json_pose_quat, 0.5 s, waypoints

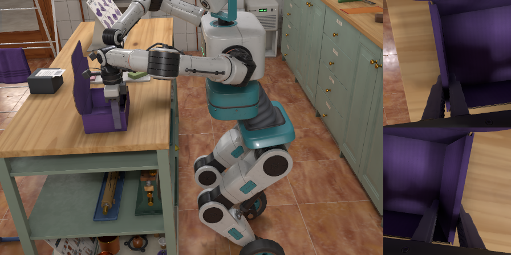R 482 -37 25, 0 0 -100, 3 -100 0, 32. L 474 180 29, 1 0 -100, 2 -100 0, 9. Base. Camera 254 1517 762, -3 -87 -50, -100 6 -4
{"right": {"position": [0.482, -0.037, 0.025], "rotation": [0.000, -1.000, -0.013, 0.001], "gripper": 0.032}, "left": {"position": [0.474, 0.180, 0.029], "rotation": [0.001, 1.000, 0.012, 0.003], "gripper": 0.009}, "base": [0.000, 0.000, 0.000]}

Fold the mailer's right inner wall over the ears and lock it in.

{"right": {"position": [0.483, -0.043, 0.027], "rotation": [0.000, -1.000, -0.013, 0.000], "gripper": 0.000}, "left": {"position": [0.473, 0.181, 0.025], "rotation": [0.001, 1.000, 0.008, 0.004], "gripper": 0.000}}
